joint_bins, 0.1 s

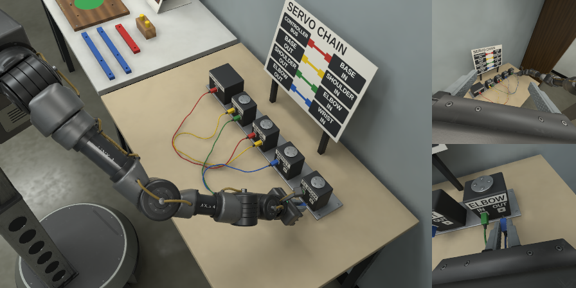R joints 9 50 3 46 -27 -4 -137, 514 -760 60, 73 -24 -64, -30 -95 0, 13. L joints 109 44 -60 143 -51 -10 -43, 401 38 653, 41 -87 -29, -91 -41 -5, 110. Torso joints 897. Camera -145 -1010 1199, 46 42 -78, 68 -73 0

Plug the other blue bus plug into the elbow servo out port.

128 128 128 127 128 128 128 0 128 128 128 128 128 128 128 255 128
